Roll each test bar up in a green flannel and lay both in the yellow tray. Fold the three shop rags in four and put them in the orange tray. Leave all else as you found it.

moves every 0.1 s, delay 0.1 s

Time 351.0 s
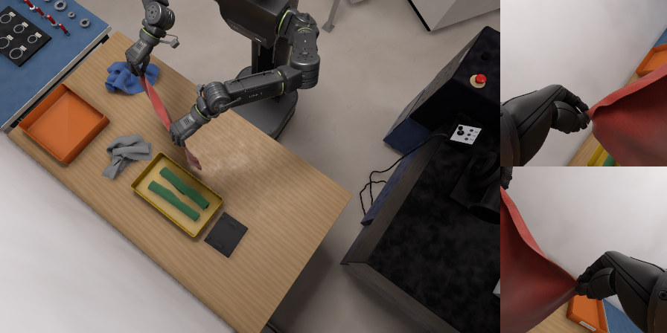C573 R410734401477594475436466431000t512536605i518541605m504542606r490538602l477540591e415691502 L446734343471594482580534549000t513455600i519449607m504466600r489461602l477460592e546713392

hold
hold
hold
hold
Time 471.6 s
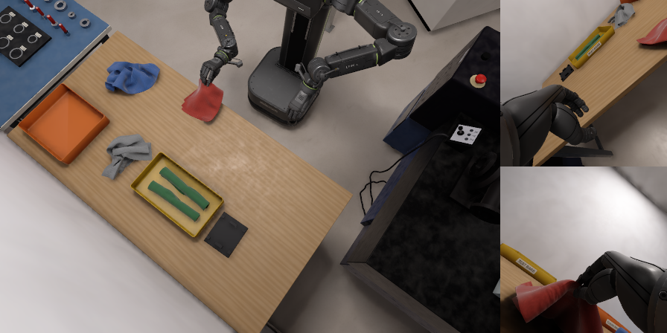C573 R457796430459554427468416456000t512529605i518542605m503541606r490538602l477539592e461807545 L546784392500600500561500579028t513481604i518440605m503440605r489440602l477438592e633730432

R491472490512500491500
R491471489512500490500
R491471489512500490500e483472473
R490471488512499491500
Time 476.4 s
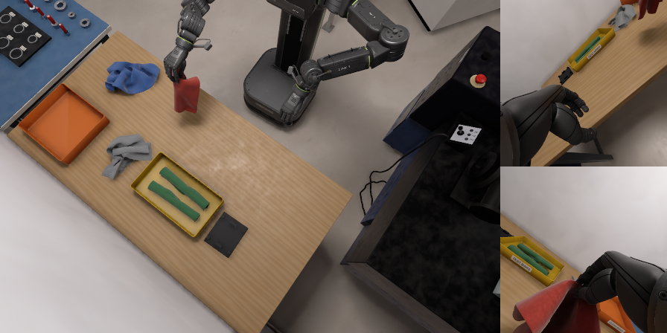C573 R434756408484590459446457427000t512528605i518542605m503541606r490538602l477539592e446769507 L537784389500600500561500579028t513481604i518440605m503440605r489440602l477438592e625730429

B539469500
B544466500
B548463500
B551460500
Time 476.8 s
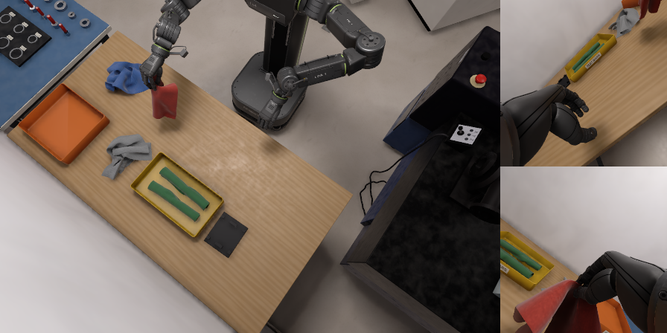C573 R413756401484590459446457427000t512528605i518542605m503541606r490538602l477539592e425769500 L515784381500600500561500579028t513481604i518440605m503440605r489440602l477438592e605730422

B553458499
B554457499
B554457500
B554458500
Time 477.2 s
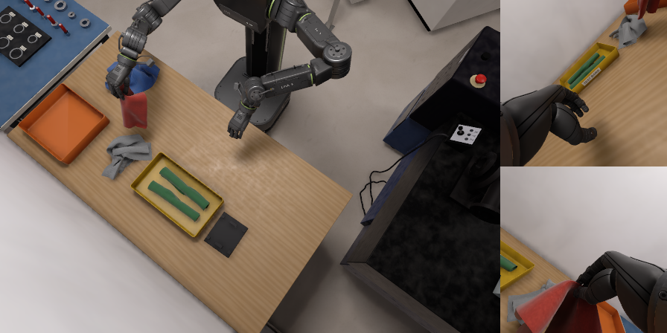C573 R380756390484590460446458427000t512528605i518542605m503541606r490538602l477539592e390769488 L483784370500600500562500579028t513481604i518440605m503440605r489440602l477438592e570730411

B553459500
B550461500
B547464500
B543467500
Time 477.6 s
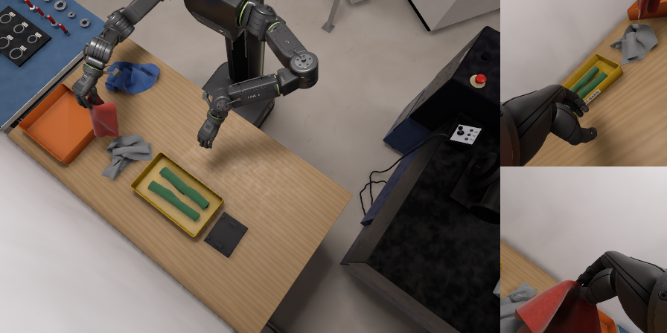C573 R356756382484590460446458427000t512528605i518542605m503541606r490538602l477539592e369769481 L459784362500600500562500579028t513481604i518440605m503440605r489440602l477438592e550730404

B538470500
B533474500
B527479500
B521484500
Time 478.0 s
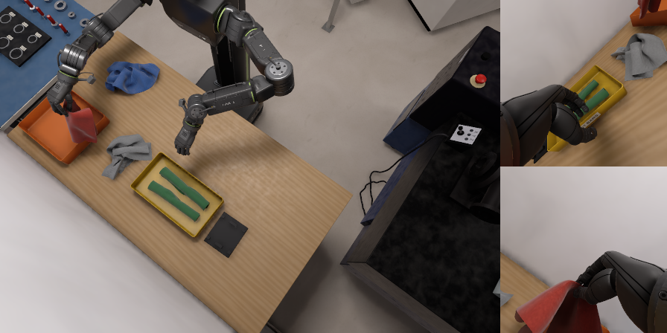C573 R335756375484590460446458427000t512528605i518542605m503541606r490538602l477539592e345769473 L438784355500600500562500579028t513481604i518440605m503440605r489440602l477438592e526730395

B514489499
B507495500
hold
hold
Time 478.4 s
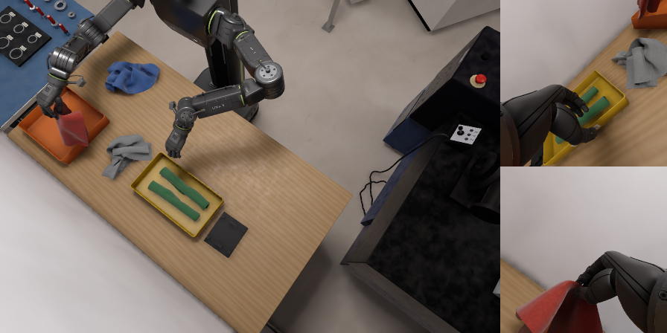C573 R330756373484590459446458427000t512528605i518542605m503541606r490538602l477539592e341769471 L433784354500600500562500579028t513481604i518440605m503440605r489440602l477438592e521730394

hold
hold
hold
hold
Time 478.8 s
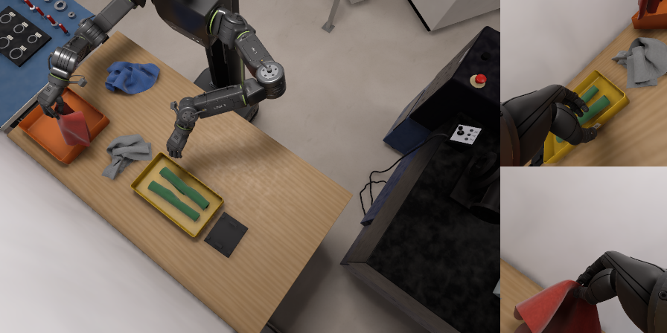C573 R331756373484590460446458427000t512528605i518542605m503541606r490538602l477539592e341769471 L434784353500600500562500579028t513481604i518440605m503440605r489440602l477438592e521730394

hold
hold
hold
hold
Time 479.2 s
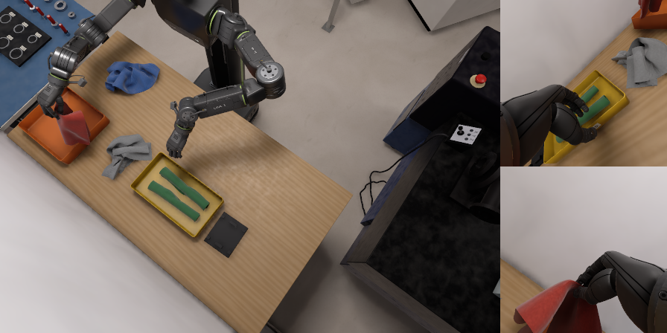C573 R331756373484590459446458427000t512528605i518542605m503541606r490538602l477539592e341769471 L434784354500600500562500579028t513481604i518440605m503440605r489440602l477438592e521730394

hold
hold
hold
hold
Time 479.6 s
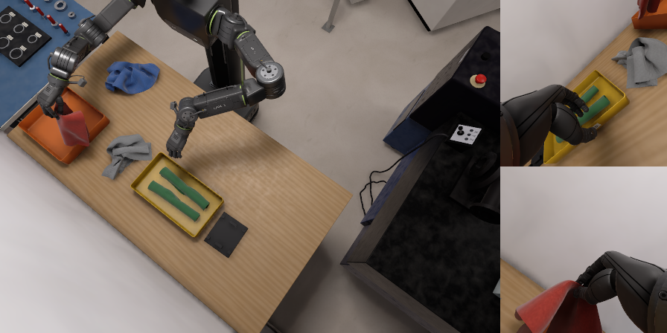C573 R331756373484590460446458427000t512528605i518542605m503541606r490538602l477539592e341769471 L434784354500600500562500579028t513481604i518440605m503440605r489440602l477438592e521730394

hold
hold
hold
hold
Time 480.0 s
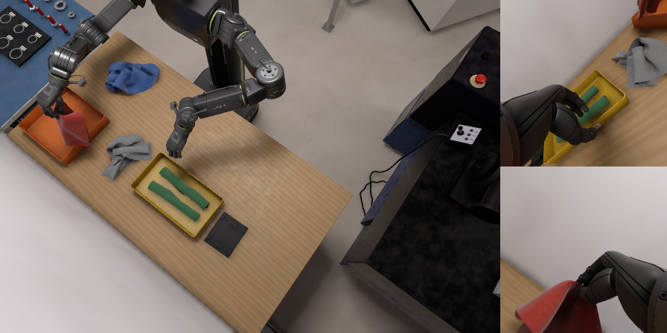C573 R331756373484590460446458427000t512528605i518542605m503541606r490538602l477539592e341769471 L434784354500600500562500579028t513481604i518440605m503440605r489440602l477438592e521730394

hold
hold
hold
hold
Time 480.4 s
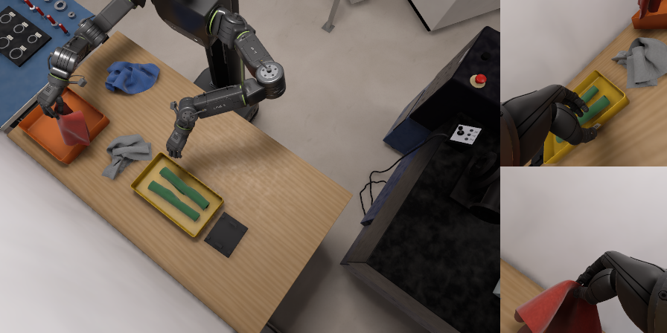C573 R331756373484590460446458427000t512528605i518542605m503541606r490538602l477539592e341769471 L434784354500600500562500579028t513481604i518440605m503440605r489440602l477438592e521730394

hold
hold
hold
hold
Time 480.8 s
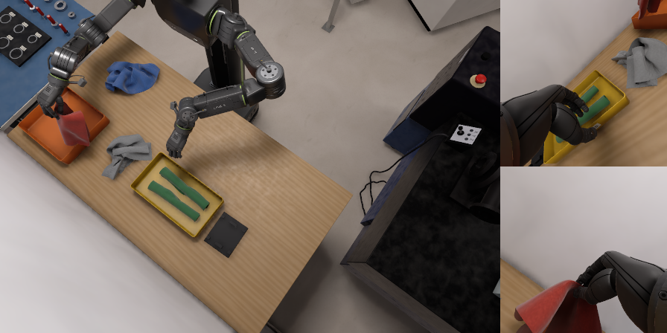C573 R331756373484590460446458427000t512528605i518542605m503541606r490538602l477539592e341769471 L434784354500600500562500579028t513481604i518440605m503440605r489440602l477438592e521730394

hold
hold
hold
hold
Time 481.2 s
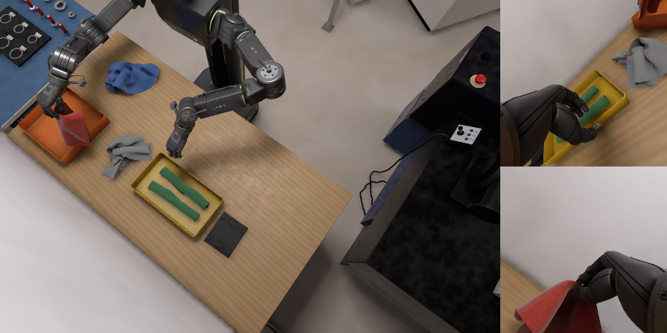C573 R331756373484590460446458427000t512528605i518542605m503541606r490538602l477539592e341769471 L434784354500600500562500579028t513481604i518440605m503440605r489440602l477438592e521730394

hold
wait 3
R497499518e488498515
R494498535e476495532
R492498547e469492546
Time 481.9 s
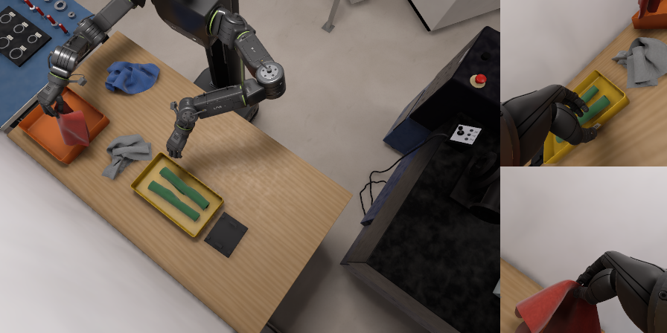C573 R330756378483590459446457427000t512528605i518542605m503541606r490538602l477539592e337768476 L434784353500600500562500579028t513481604i518440605m503440605r489440602l477438592e521730394

R492499551e469487551
R492499552e472484553
R493500551e475481556
R496503550e480480555
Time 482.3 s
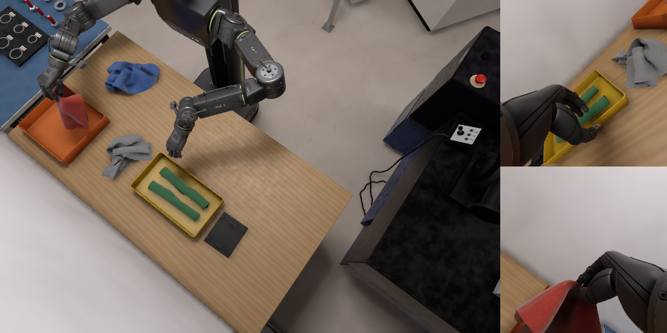C573 R328756393483590459446457428000t512528605i518542605m503541606r490538602l477539592e329765489 L434784354500600500562500579028t513481604i518440605m503440605r489440602l477438592e521730394

R500506549e484479556
R503508548e488479556
R505509548e493483553
R505509547e497489551
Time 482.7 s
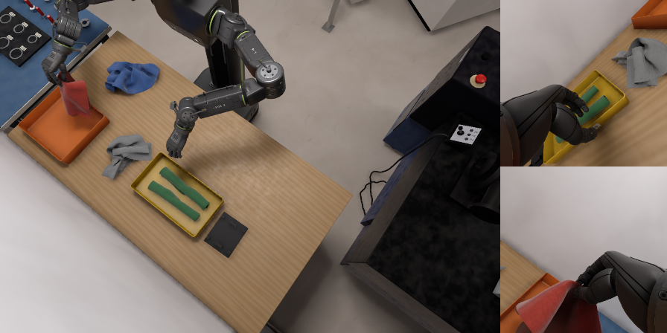C573 R328758411483589459446456428000t512528605i518542605m503541606r490538602l477539592e322757513 L434784354500600500562500579028t513481604i518440605m503440605r489440602l477438592e521730394

R506510545
R505514535502500498500
R505517524503500497500
R505520516504500496500
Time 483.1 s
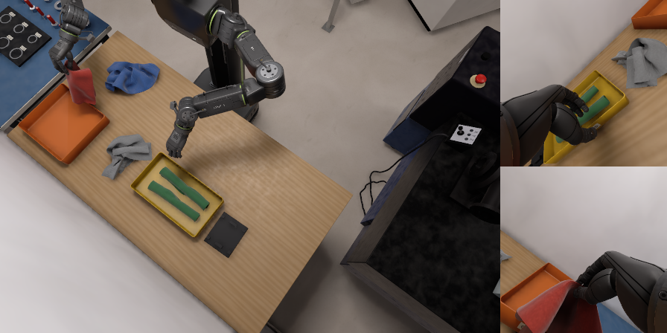C573 R329763424485590460445458427000t512528605i518542605m503541606r490538602l477539592e323755527 L434784354500600500562500579028t513481604i518440605m503440605r489440602l477438592e521730394

R505520512505500497500
R505521512505500497500
R504520510504500497500
R499517502504500497500
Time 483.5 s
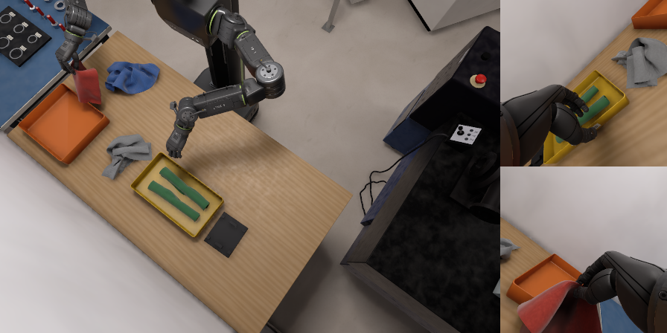C573 R331770428488593465444464425000t512528605i518542605m503541606r490538602l477539592e323756531 L434784354500600500562500579028t513481604i518440605m503440605r489440602l477438592e521730394

R492514492504500497500
R488512484504500497500
R486512481504500497500
R486511481504500497500
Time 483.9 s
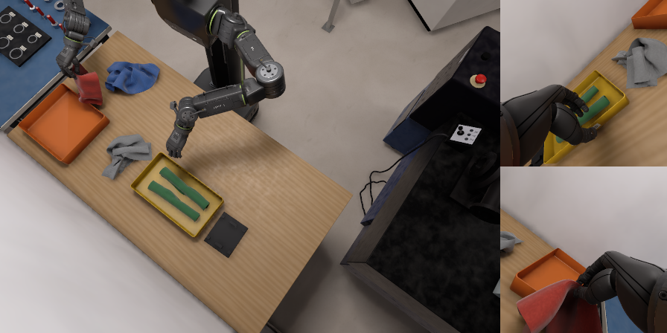C573 R328775425491595469443469424000t512528605i518542605m503541605r490538602l477539592e323757528 L434784354500600500562500579028t513481604i518440605m503440605r489440602l477438592e521730394

R486511482504500497500
R486510481503500497500
R485510481503500498500
R484511480503500498500
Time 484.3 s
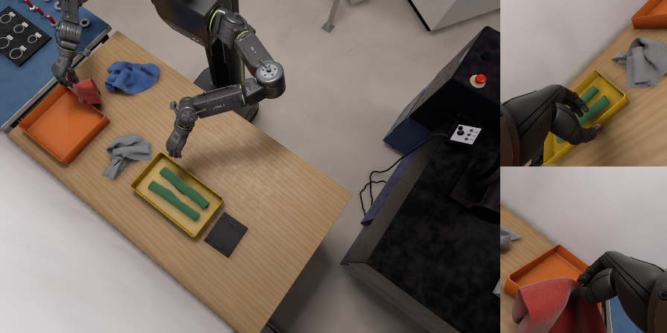C573 R323779418495596473442476422000t512528605i518542605m503541605r490538602l477539592e323760522 L434784354500600500562500579028t513481604i518440605m503440605r489440602l477438592e521730394

R484511480503500498500
R484511480503500497500
R485510480503500498500e502502476
R485510481503500498500e502501478
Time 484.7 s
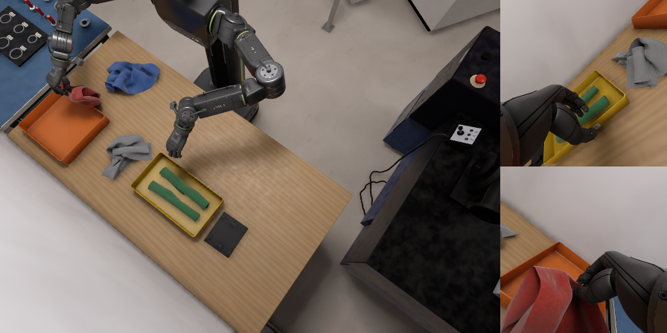C573 R317783411499597478441481421000t512528605i518542605m503541605r490538602l477539592e323762514 L434784354500600500562500579028t513481604i518440605m503440605r489440602l477438592e521730394

R486511481e502500480
R486511482501500499500e503503479
R486510482501500499500e505508478
R486511482
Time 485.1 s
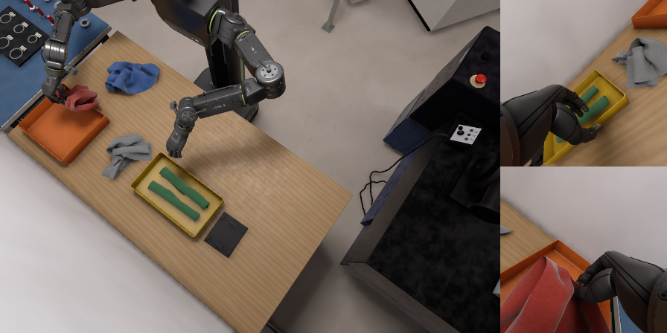C573 R312787404501598480441484420000t512528605i518542605m503541605r490538602l477539592e324762507 L434784354500600500562500579028t513481604i518440605m503440605r489440602l477438592e521730394

R487511483501501500500
R491507488
hold
R499500499500500500500
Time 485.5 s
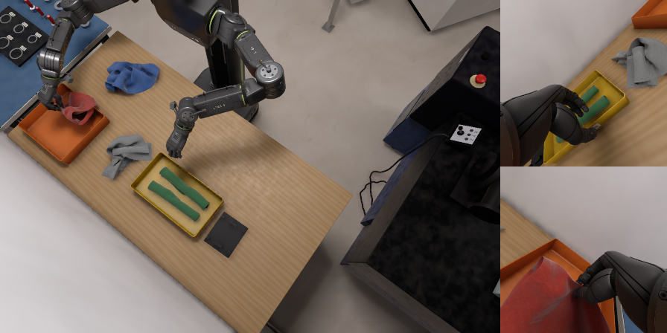C573 R308791398501598482441486421000t512528605i518542605m503541605r490538602l477539592e326764500 L434784353500600500562500579028t513481604i518440605m503440605r489440602l477438592e521730394

hold
hold
hold
hold
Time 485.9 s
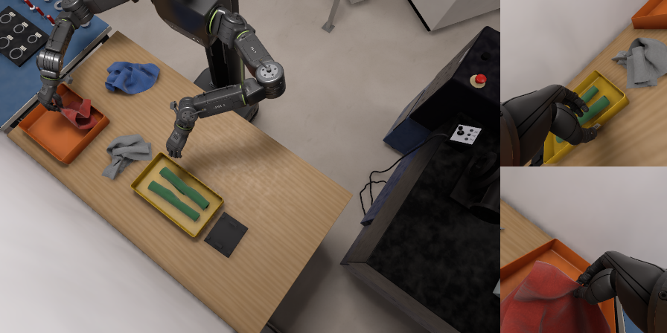C573 R308791398501598482441486421000t512528605i518542605m503541605r490538602l477539592e326764499 L434784354500600500562500579028t513481604i518440605m503440605r489440602l477438592e521730394

hold
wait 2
R496502496
R492504490
R489506485
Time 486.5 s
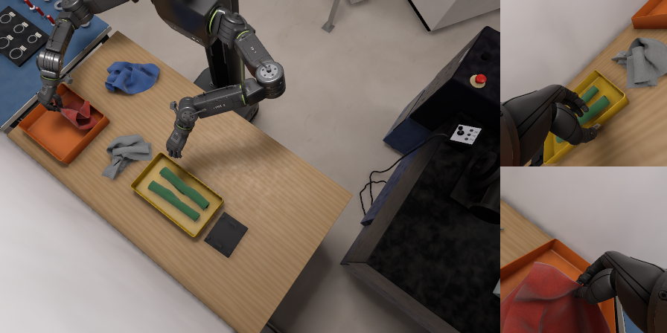C573 R307791397501598482441486421000t512528605i518542605m503541605r490538602l477539592e326764498 L434784354500600500562500579028t513481604i518440605m503440605r489440602l477438592e521730394

R488506483
R488506483
R488506484
R489507486499500501500
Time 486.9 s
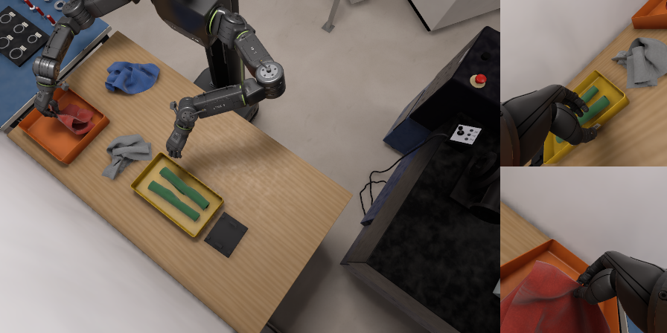C573 R303793392502598482441487420000t512528605i518542605m503541605r490538602l477539592e328765493 L434784354500600500562500579028t513481604i518440605m503440605r489440602l477438592e521730394

R489508487
R490508488498500502500
R491509488
R491509488498501502500
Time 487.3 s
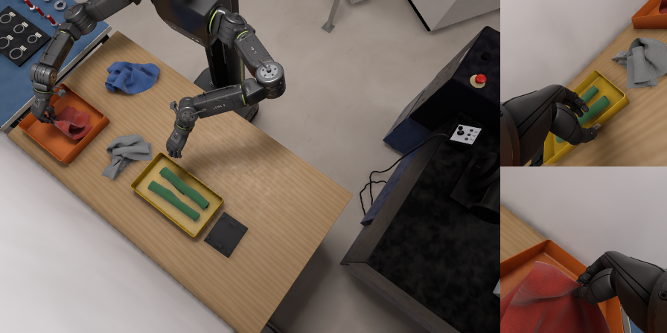C573 R299797386501598481441485420000t512528605i518542605m503541605r490538602l477539592e331765485 L434784354500600500562500579028t513481604i518440605m503440605r489440602l477438592e521730394

R491509488498501502500
R492510490497500502500
R493512493497500502500
R495513494497500502500
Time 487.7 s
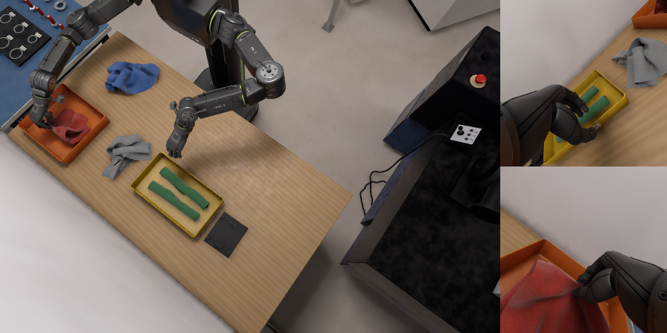C573 R296800381499598479441482421000t512528605i518542605m503541605r490538602l477539592e334766481 L434784354500600500562500579028t513481604i518440605m503440605r489440602l477438592e521730394

R496513495
R497509497
R499504499499500501500
hold
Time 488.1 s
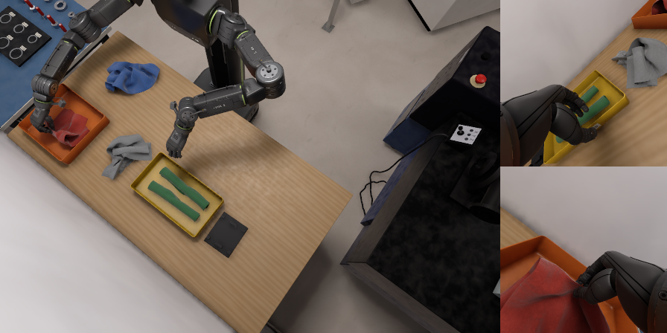C573 R294804379498597477442480421000t512528605i518542605m503541605r490538602l477539592e335768479 L434784354500600500562500579028t513481604i518440605m503440605r489440602l477438592e521730394

hold
hold
hold
R499504500498499501500
R497509498497498502500
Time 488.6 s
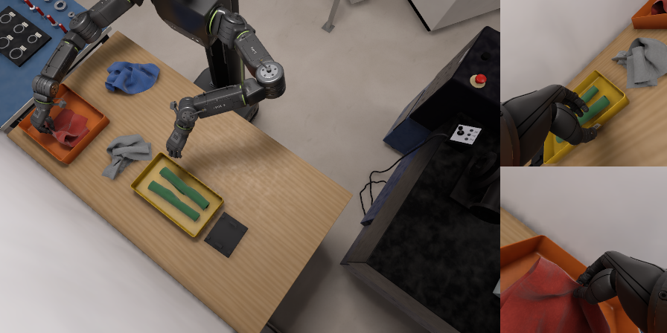C573 R294805379497597476442479421000t512528605i518542605m503541605r490538602l477539592e335768479 L434784354500600500562500579028t513481604i518440605m503440605r489440602l477438592e521730394

R497512497496496503500
R497513496495496503500
R498512497496497503500
R498510499496498503500
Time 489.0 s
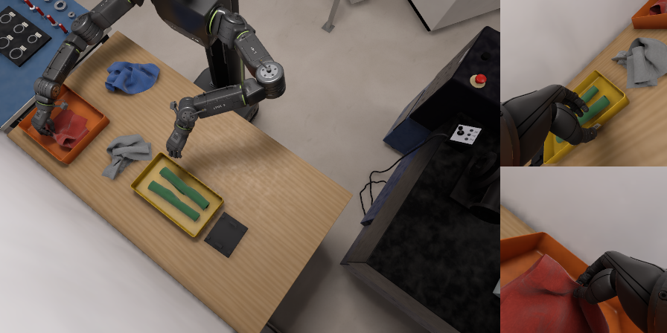C573 R293809377495596471446473420000t512529605i518542605m503541605r490538602l477539592e337771478 L434784354500600500562500579028t513481604i518440605m503440605r489440602l477438592e521730394

R499509500496499503500
R499509500496499503500
R499508500497499502500
R499508500497499502500
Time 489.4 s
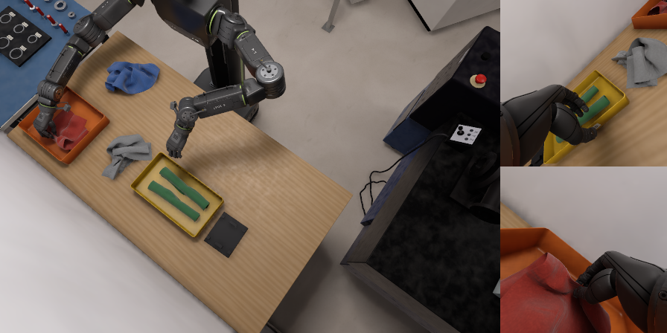C573 R292812377493594468448469421000t512529605i518542605m503541605r490538602l477539592e337773478 L434784354500600500562500579028t513481604i518440605m503440605r489440602l477438592e521730394

hold
hold
hold
hold
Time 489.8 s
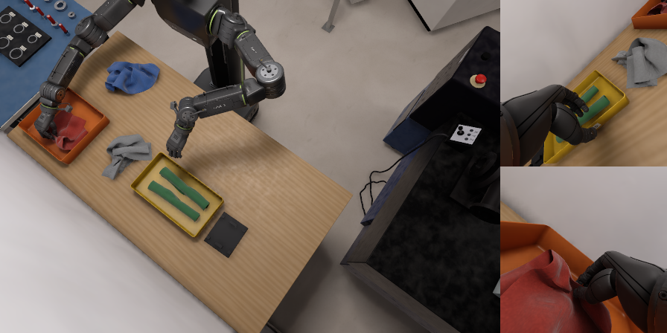C573 R291814376491593465449466421000t512529605i518542605m503541605r490537601l477539592e338774478 L434784354500600500562500579028t513481604i518440605m503440605r489440602l477438592e521730394

hold
Rt506540476
Rt504534483i498483492m501493496r500502500l499504501
Rt502514494i500501499m500505499r499509501l498512502
Rt500495499i500513500m500513500r499518502l499518501
Rt500491500i500517500m500517501r499520501l500518500
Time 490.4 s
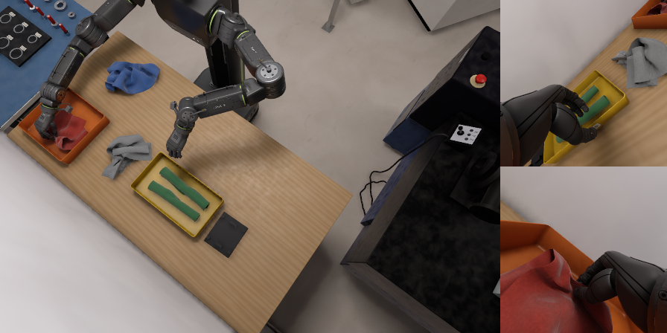C573 R291814376491593465449466421003t513531604i518546606m503546605r490546602l475550593e338774478 L434784354500600500562500579028t513481604i518440605m503440605r489440602l477438592e521730394

Rt500487501i499516499m500515500r500513500l501510499
R501499502t500492501i500508500m500507500r500506499l501505499
Rt500498500i500501500l501501499
Rm500499500
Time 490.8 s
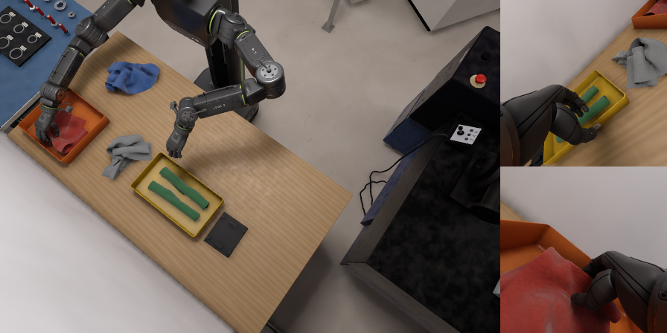C573 R291814376491593465449466421027t513520605i518559605m503559605r489559602l477561592e338774478 L434784354500600500562500579028t513481604i518440605m503440605r489440602l477438592e521730394

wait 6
R501496501499500500500
R500493500498500501500
R500490499
R500489499498500502500
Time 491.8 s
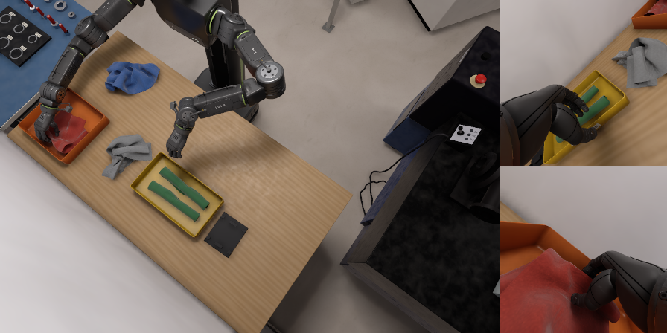C573 R291813376491593464449465421026t513520605i518559605m503559605r489559602l477561592e338774478 L434784354500600500562500579028t513481604i518440605m503440605r489440602l477438592e521730394

R501484501
R502478504500500500500
R503473505501500499500e491487505
R504471506502500498500
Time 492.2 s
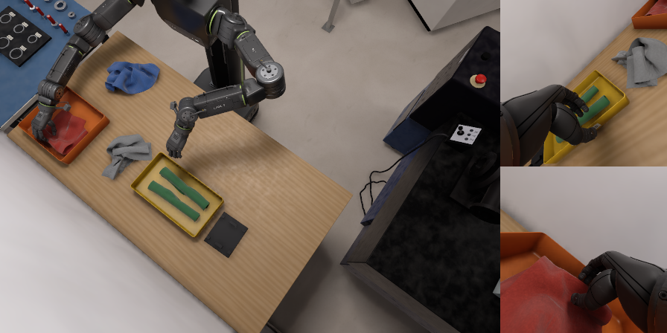C573 R291807376490592463450463422026t513520605i518558605m503559605r489559602l477561592e336772480 L434784354500600500562500579028t513481604i518440605m503440605r489440602l477438592e521730394

R507472513504501497500
R512475521507502495500
R515476528509502494500
R517477530509502493500
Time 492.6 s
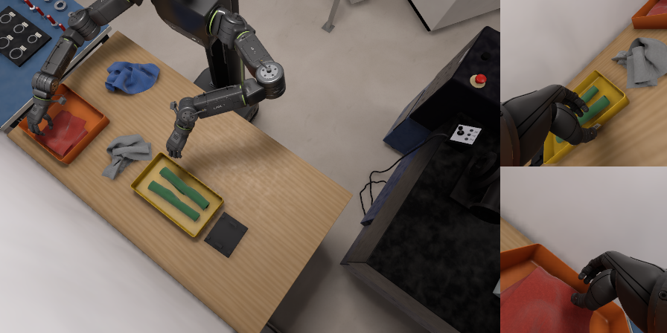C573 R294798381493595469447470421026t513520605i518558605m503559605r489559602l477561592e331767486 L434784354500600500562500579028t513481604i518440605m503440605r489440602l477438592e521730394

R513483523507502495500
R508491513
hold
hold
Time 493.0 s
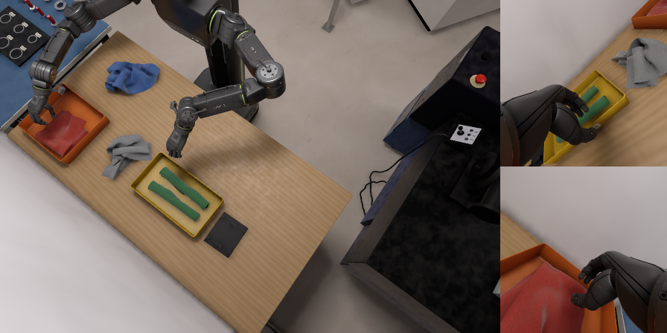C573 R298793388497597476444478420026t513520605i518558605m503559605r489559602l477561592e329766491 L434784354500600500562500579028t513481604i518440605m503440605r489440602l477438592e521730394

R501499501
hold
hold
R508507503501500501500
R516515505502500503500
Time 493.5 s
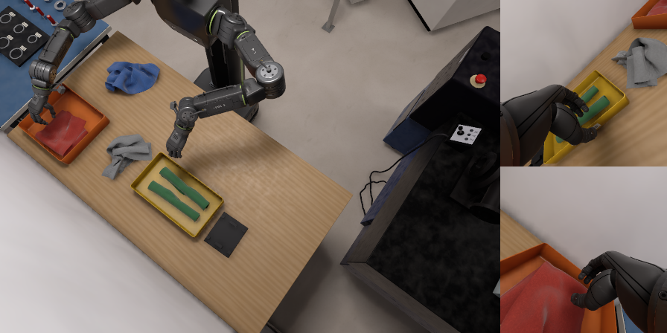C573 R298793388497597476444479420026t513520605i518558605m503559605r489559602l477561592e329765491 L434784354500600500562500579028t513481604i518440605m503440605r489440602l477438592e521730394

R522520506503500505500
R523522507504500505500
R523522507504500505500
R523523507504500505500
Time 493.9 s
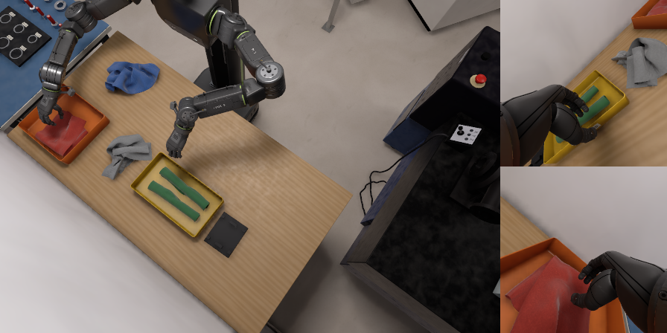C573 R305800390492598480445479419026t513520605i518558605m503559605r489559602l477561592e329770493 L434784354500600500562500579028t513481604i518440605m503440605r489440602l477438592e521730394

R520522506
R516521505
R514521504
R512520504
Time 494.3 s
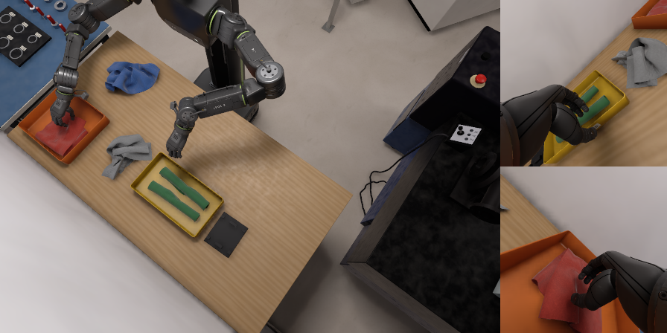C573 R311807391488598482446479419026t513520605i518558605m503559605r489559602l477561592e329773494 L434784354500600500562500579028t513481604i518440605m503440605r489440602l477438592e521730394

R508516503
R504511502e501502500
R502507502
R500505501
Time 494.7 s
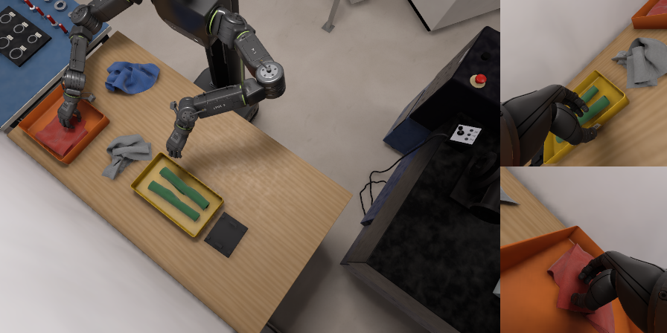C573 R314814392488598483446479418026t513520605i518558605m503559605r489559602l477561592e330775495 L434784354500600500562500579028t513481604i518440605m503440605r489440602l477438592e521730394

R500506501
R501505501
R503504500
R505502498
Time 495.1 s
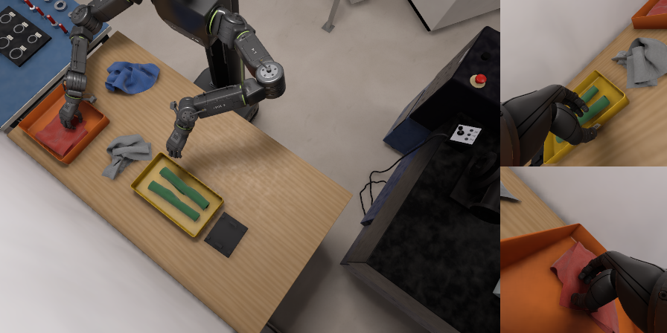C573 R314816392488598483446479418025t512521604i518558605m503559605r489559602l477561592e330776495 L434784354500600500562500579028t513481604i518440605m503440605r489440602l477438592e521730394

R506501497
R507501496t501498500
R507501496
R507501496t502497501
